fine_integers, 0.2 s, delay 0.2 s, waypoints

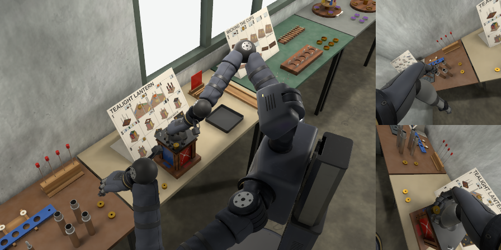R 464 -47 190, -1 0 -100, 92 38 -1, 22, tips 16 28 124, 25 65 125, 7 64 126, -10 42 56, -22 42 51. L 443 342 348, 0 0 -100, -100 0 0, 96, tips 15 12 123, 21 -106 124, 4 -106 125, -13 -107 122, -28 -104 102. Base. Camera -26 826 1287, 32 -64 -70, -90 -45 0
46389,-4651,18981,-17396,-26041,25,2198,1602,2751,12441,2456,6475,12536,667,6423,12551,-969,4155,5631,-2170,4153,5115,44268,34245,34751,22215,-22204,-19,9600,1501,1198,12309,2111,-10566,12424,400,-10619,12530,-1256,-10691,12154,-2816,-10436,10223,0,0,0

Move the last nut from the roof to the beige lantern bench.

46458,-4492,19090,-26362,-17069,1,2735,1614,2585,12438,2357,6827,12539,666,6836,12550,-969,4055,6231,-2170,3953,5715,44293,34343,34709,22217,-22198,-4,9600,1501,1198,12309,2112,-10566,12424,400,-10619,12530,-1256,-10691,12154,-2816,-10436,10223,40,19,3
